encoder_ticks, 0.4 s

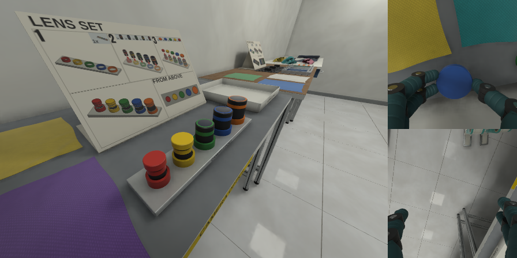R joints 82 83 -38 115 104 -108 -35, 412 -295 255, 1 0 -100, 0 100 0, 126, tips 0 -75 146, 12 74 147, -12 74 147. L joints 89 123 -120 81 -55 54 103, 201 721 52, 1 -1 -100, -80 60 -1, 46, tips 0 36 146, 12 -27 147, -12 -27 147. Torso joints 447. Base. Head 20 32. Camera 189 31 209, 80 29 -53, 34 -94 0
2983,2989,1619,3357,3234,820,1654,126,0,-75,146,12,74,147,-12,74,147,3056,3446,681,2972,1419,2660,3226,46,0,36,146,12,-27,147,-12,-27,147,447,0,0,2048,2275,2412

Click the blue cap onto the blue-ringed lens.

2982,2989,1618,3356,3234,820,1653,126,0,-75,146,12,74,147,-12,74,147,3027,3540,842,3071,1334,2768,3271,31,0,28,145,12,-21,145,-12,-19,145,447,0,0,2048,2274,2412
